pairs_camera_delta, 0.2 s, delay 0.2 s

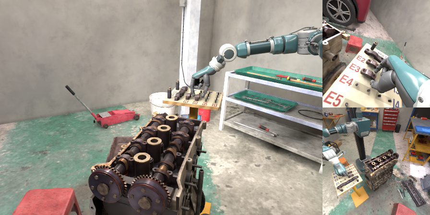R 173 -62 1046, -7 96 26, -94 -15 31, 14, tips 15 26 124, 15 67 126, 6 43 74, -10 40 65, -22 39 59. Base. Camera 1102, 1 -93 -37

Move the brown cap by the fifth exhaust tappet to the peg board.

position x=-4 y=-27 z=-34 rotation rx=+0.8 ry=-5.0 rz=-1.6 grip=-1 thumb thumb_x=+0 thumb_y=+0 thumb_z=+0 index index_x=+0 index_y=+0 index_z=+0 middle middle_x=+0 middle_y=+0 middle_z=+1 ring ring_x=+0 ring_y=+0 ring_z=+1 little little_x=+1 little_y=+0 little_z=+1 | base forward=+0 left=+0 turn_left=+0.0
